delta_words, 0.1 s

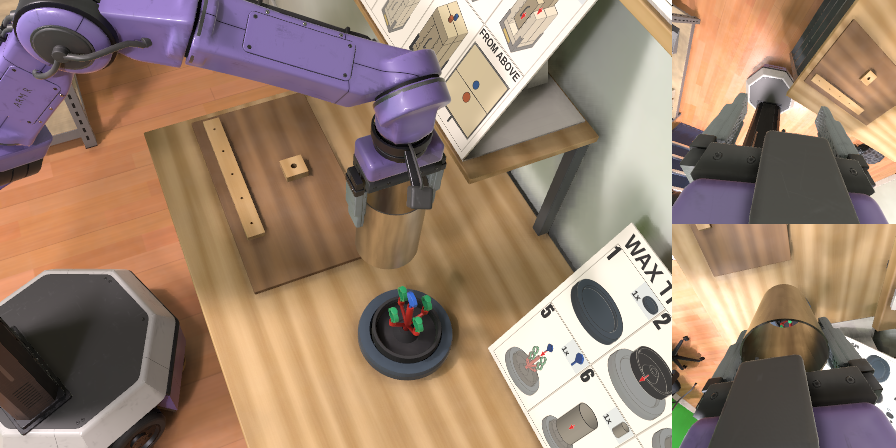R 75 756 531, -1 100 1, 93 1 37, 89. L -284 701 980, 0 100 0, 71 0 -71, 94. Base. Camera 1010, 0 84 55, 100 0 0

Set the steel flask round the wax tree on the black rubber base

R right 24 up 8 near 54 tipaway 0 close 10 L left 1 B500500500
